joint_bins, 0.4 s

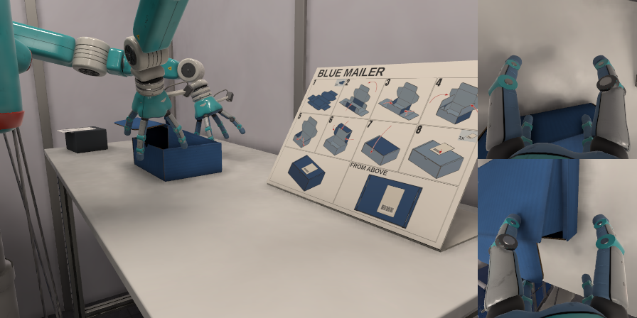R joints 94 55 -108 124 -112 34 58, 392 -105 110, 19 41 -89, -72 -56 -41, 126, tips 0 -74 123, 73 0 123, 0 73 123, -72 0 123. L joints 77 8 -64 36 -106 62 -7, 629 0 68, 26 -26 -93, 64 -68 37, 126, tips 0 73 123, 73 0 123, 0 -73 123, -73 0 123. Torso joints 519. Base. Camera 74 -947 244, 54 82 -21, 83 -55 -2

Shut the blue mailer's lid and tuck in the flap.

124 128 131 131 110 133 139 254 128 128 128 128 128 128 128 128 128 128 128 128 128 128 128 127 128 128 128 255 128 128 128 128 128 128 128 128 128 128 128 128 128 128 128 128
